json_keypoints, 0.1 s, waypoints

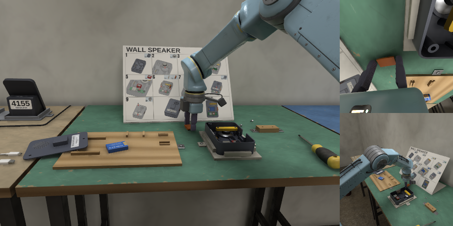R 693 -56 819, 0 -1 -100, -100 6 0, 46. Base. Camera 79 264 1091, 89 -34 -31, -35 -94 3
{"arm": {"points": [693.6, -55.3, 939.0, 726.2, -58.4, 819.0, 660.5, -54.1, 819.1]}, "base": [0.0, 0.0, 0.000]}

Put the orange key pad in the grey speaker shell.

{"arm": {"points": [693.7, -55.4, 952.0, 726.2, -58.4, 832.0, 660.5, -54.1, 832.1]}, "base": [-0.1, 0.0, 0.001]}
